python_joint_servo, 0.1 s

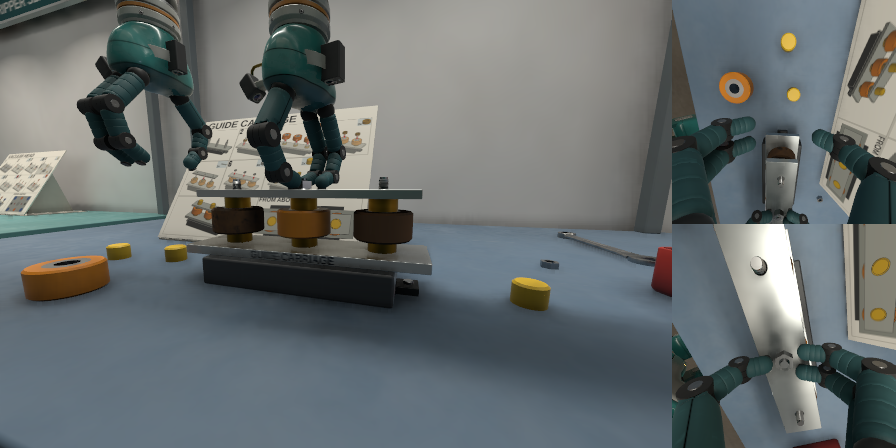R joints 129 20 -68 82 -80 99 -78, 424 130 101, 0 -1 -100, 98 -19 0, 22, tips 0 -20 130, 12 21 130, -12 19 131. L joints 125 99 -76 117 -68 97 47, 425 321 135, 1 -1 -100, 100 0 1, 58, tips 0 38 136, 12 -37 137, -12 -37 137. Torso joints 369. Base. Camera 182 25 101, 95 27 -14, 27 -96 0
right.servo_j([2.249, 0.358, -1.188, 1.431, -1.405, 1.724, -1.364])
right.gripper.move(0.022)
right.move_thumb(0.000, -0.020, 0.130)
right.move_index(0.012, 0.021, 0.130)
right.move_middle(-0.012, 0.019, 0.131)
left.servo_j([2.177, 1.731, -1.332, 2.043, -1.185, 1.693, 0.825])
left.gripper.move(0.058)
left.move_thumb(0.000, 0.038, 0.136)
left.move_index(0.012, -0.037, 0.137)
left.move_middle(-0.012, -0.037, 0.137)
torso.move(0.369)
base.move(0.000, 0.000, 0.000)

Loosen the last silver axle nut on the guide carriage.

right.servo_j([2.265, 0.367, -1.212, 1.438, -1.389, 1.701, -0.858])
right.move_index(0.012, 0.019, 0.131)
left.move_index(0.012, -0.037, 0.138)
left.move_middle(-0.012, -0.038, 0.137)
